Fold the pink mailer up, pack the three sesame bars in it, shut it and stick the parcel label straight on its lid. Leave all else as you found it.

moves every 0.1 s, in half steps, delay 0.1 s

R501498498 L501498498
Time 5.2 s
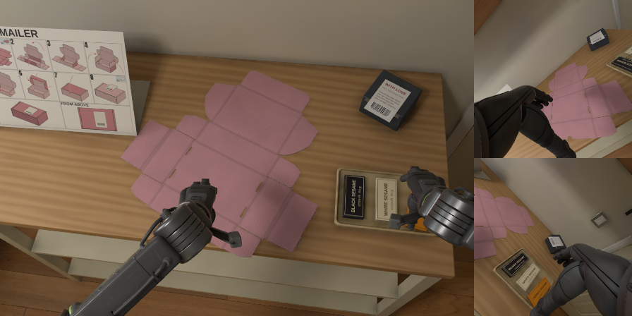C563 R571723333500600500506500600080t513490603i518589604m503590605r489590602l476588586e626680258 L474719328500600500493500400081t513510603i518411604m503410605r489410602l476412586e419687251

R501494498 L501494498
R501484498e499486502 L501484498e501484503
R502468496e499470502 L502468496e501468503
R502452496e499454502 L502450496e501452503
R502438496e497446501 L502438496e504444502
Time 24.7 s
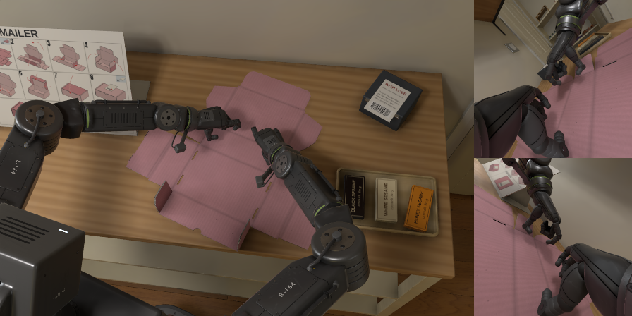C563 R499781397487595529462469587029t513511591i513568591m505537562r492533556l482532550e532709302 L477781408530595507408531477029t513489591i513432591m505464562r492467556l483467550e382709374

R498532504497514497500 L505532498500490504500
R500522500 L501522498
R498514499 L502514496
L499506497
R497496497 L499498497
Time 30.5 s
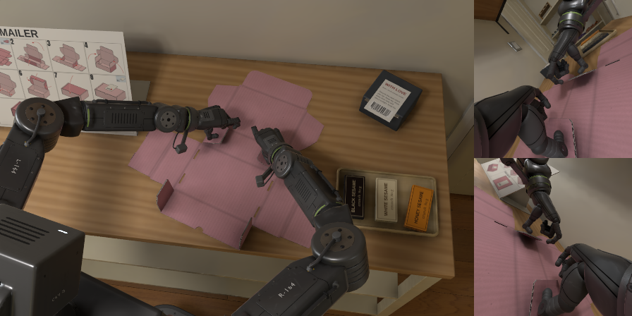C563 R499781397487595529464469588027t513512590i513568591m505537562r492533556l482532550e531707304 L477781409530595509409531474028t513489590i513432591m505464562r492467556l483467550e384708374

R497530503497514497500t500499500 L505534493500498504500
R497522501 L502524496t500501500
R498514499 L502514496
R499508497t500499500
R499504497 L501504498
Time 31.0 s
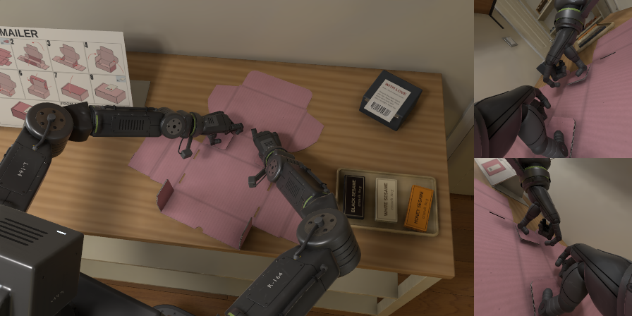C563 R499785398490595528469470590027t512512590i513568591m505537562r492533556l482532550e528706308 L478785408528596509408530473028t513488590i513432591m505464562r492467556l483467550e387711374

R500484496502492501500 L496486500501500498500
R503462493504482502500t501497500 L490462502500502496500
R516440483507472503500 L474440508501502492500
R533428469509464504500 L460428511502508490500t500501500
R558424447509458504500t500499500 L450434509502528490500e417542490
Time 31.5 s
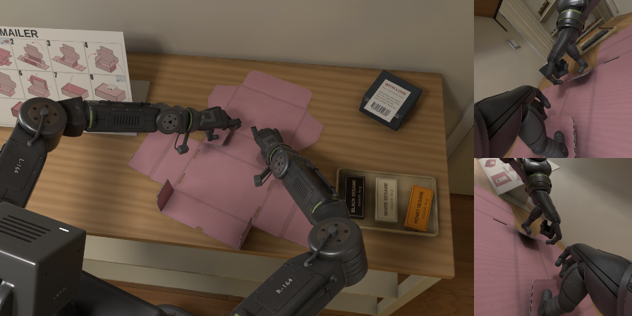C563 R500780397486595528460469586029t513511591i513568591m505537562r492533556l482532550e531708303 L476780409530595509409532474029t513489590i513432591m505464562r492467556l483467550e384708374

R580424428507460503500 L442442507501548492500e428568484
R600436406500476500500t500501500 L425450511501552494500t500499500e436556483
R611456391493496495500 L407456514499540497500
R606480378486510492500e551454393 L384464517499518506500
R592504370482516490500e541456391 L366474518499500513500
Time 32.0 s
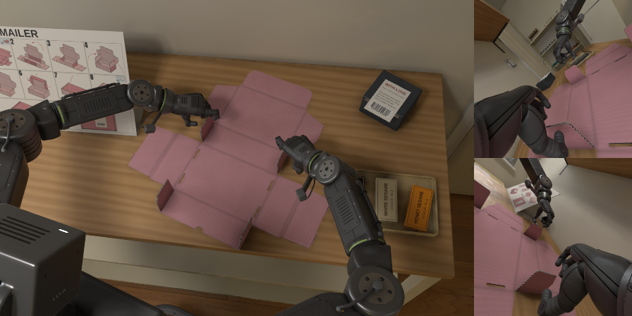C563 R518767380482595527446468578029t513511591i513568591m505537562r492533556l482532550e543711283 L462768412535594501406535500028t513489591i513432591m505464562r492467556l483467550e368714372

R573530362482516492500e530468395 L354494510499490517500
R556556361484514493500 L353514497496486518500
R537584385485512494500 L353538482498484519500
R522596420489508495500 L360558470496484518500
R510574456 L390584467498488514500
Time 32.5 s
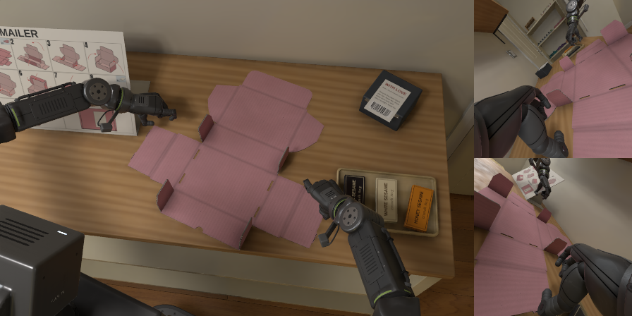C563 R532777353491598518453480586028t513511591i513568591m505537562r492533556l482532550e549706261 L432770412523597503403523492028t513489591i513432591m505464562r492467556l483467550e347708368

R504540482496502498500 L426594474498492510500e472524479
L463574486
hold
L495512496
hold
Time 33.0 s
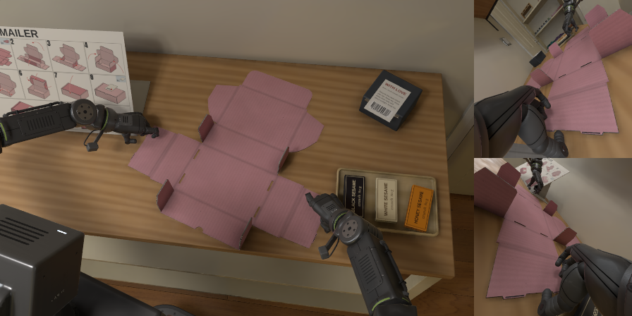C563 R533785350492598515454483587028t513511591i513568591m505537562r492533556l482532550e549709259 L419785409518598503402518487028t513489591i513432591m505464562r492467556l483467550e339711363

R499498497
hold
R502506501 L502504501
R505516502502500501500 L507514503
R505524504504500502500 L509520504
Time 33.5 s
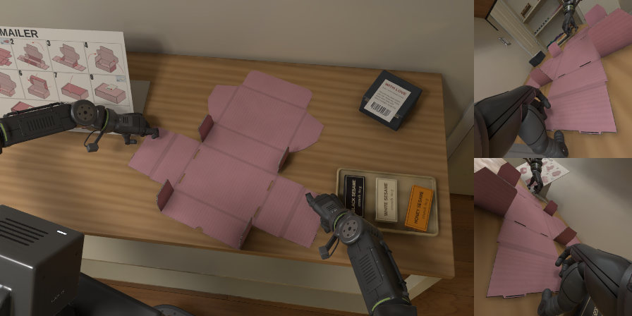C563 R533785350492598515454483587028t513511591i513568591m505537562r492533556l482532550e549709259 L419785408518598503402518487028t513489591i513432591m505464562r492467556l483467550e339712363

R501522503 L508520501
R497514503 L508512497
R490506502 L510506491
R488496503504500502500 L510498491501500494500
R490486502511500505500 L507486494501500487500
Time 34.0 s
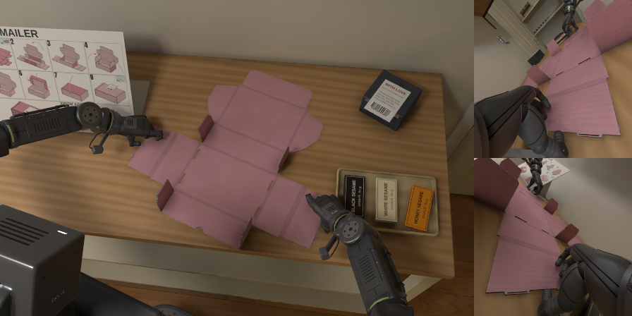C563 R533788351491598517454481587028t513511591i513568591m505537562r492533556l482532550e548712260 L422788408518598503402518487028t513489591i513432591m505464562r492467556l483467550e342714364

R493474501518500508500 L504476495503500479500
R492464499523500512500 L504464495503500473500
R489454500527500514500 L506454492505500469500
R484448502532500516500t503502499 L509446489504498465500
R478440506536500518500 L517440486504498460500t504497498e473534466
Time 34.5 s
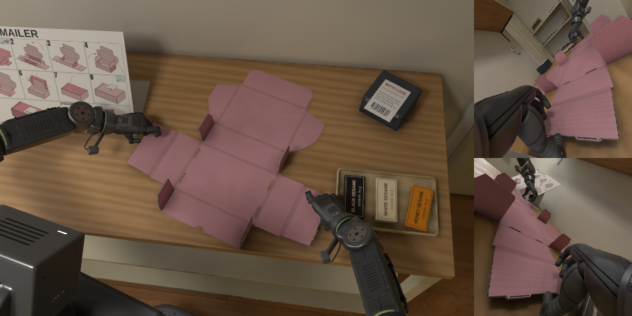C563 R532782351485594530456466583030t510509591i513568591m505537562r492533556l482532550e548715255 L423782408533594505407533488030t510491591i513432591m505464562r492467556l483467550e338717360

R473434508537500520500t505503498e485542459 L523436482506500457500t505497498e477544462
R467430512535500520500t506503498e483544464 L529432480505500459500t506497498e483546464
R463430514531502518500e482542470 L534430478504500465500t506498499e489542469
R460430517523502512500t501500500e488528484 L538428477502500475500t501501500e495530481
R451432522t498498500e495514498 L547432472502500486500t498502500e501514492
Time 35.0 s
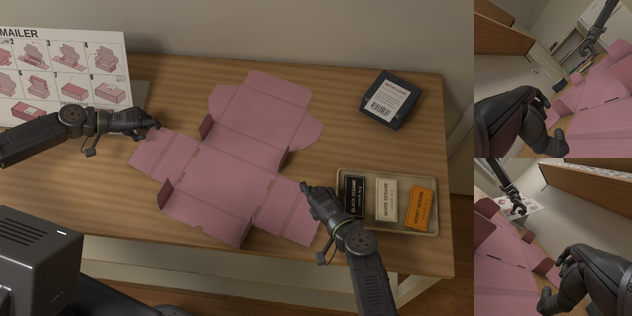C563 R524766355473581552462441572026t515513590i513568591m505537562r492533556l482532550e545723246 L430766404558581508420558489026t516487590i513432591m505464562r492467556l483467550e333725353

R442438527507500503500e500504511 L555438469
R436446531t498499500e504494526 L563446466t498501500
R433458534500500500500t499499500 L565458465500500500500
R430468535495500498500 L569468462500500504500
R431478533493500497500 L568480464499500508500
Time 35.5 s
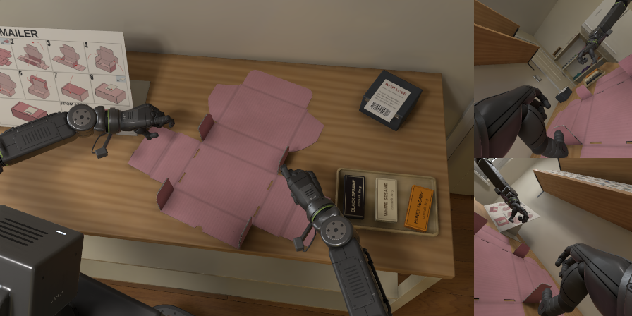C563 R513757361472579554463439570028t513511590i513568591m505537562r492533556l482532550e545722249 L441757398560580508421560489028t513488590i513432591m505464562r492467556l483467550e334723355

R434486530491500496500 L563488466498500510500
R448492523491500496500 L549494473498500510500
R470496513493500495500 L530496482500500509500
R496494500488498493500 L504492495498500514500
R521488487477498488500 L478486510498500525500e506432520
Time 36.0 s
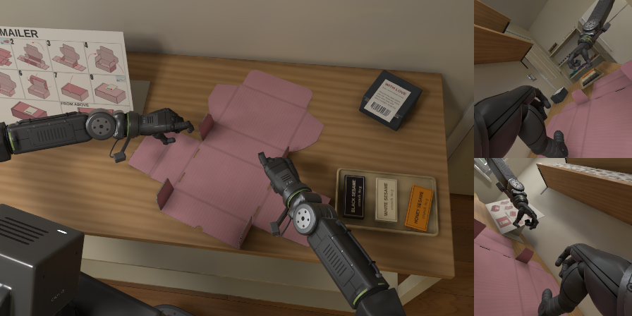C563 R502755367475584548461445574028t513511590i513568591m505537562r492533556l482532550e549707263 L452755393553584507416554489028t513488590i513432591m505464562r492467556l483467550e341713363

R545480476468500484500 L455480524496500535500e499416517
R561480470461502479500e503400503 L440480533495500541500e497422512
R561484470459502478500e500424500 L440484533494500543500e500438509
R552488475459500478500 L451488527494500543500e508458508
R536494483468500484500 L467492516495500537500e517466512
